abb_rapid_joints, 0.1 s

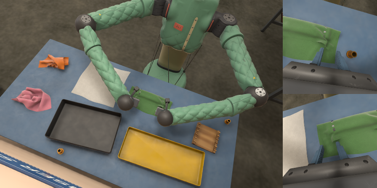R joints 99 36 -109 93 -56 96 -126, 730 -158 48, -55 1 -84, 1 100 0, 40. L joints 93 30 -99 91 120 -99 60, 733 66 48, -54 1 -84, 2 100 0, 40. Torso joints 549. Base. Camera 1199 -26 1089, -45 -8 -89, -35 93 9
T_ROB_R: MoveAbsJ [99.5,36.5,-108.6,93.4,-56.5,96.0,-126.1], vmax, fine, tool0;
T_ROB_R: g_MoveTo 40.0;
T_ROB_L: MoveAbsJ [92.7,29.6,-98.8,90.5,120.1,-99.0,59.9], vmax, fine, tool0;
T_ROB_L: g_MoveTo 40.1;
Set_torso [549.0];
Set_base [0.0,0.0,0.0];

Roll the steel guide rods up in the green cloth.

T_ROB_R: MoveAbsJ [101.6,37.7,-109.2,96.5,-61.4,91.4,-124.9], vmax, fine, tool0;
T_ROB_L: MoveAbsJ [94.1,30.8,-98.7,93.9,114.8,-95.0,61.2], vmax, fine, tool0;
Set_torso [546.5];
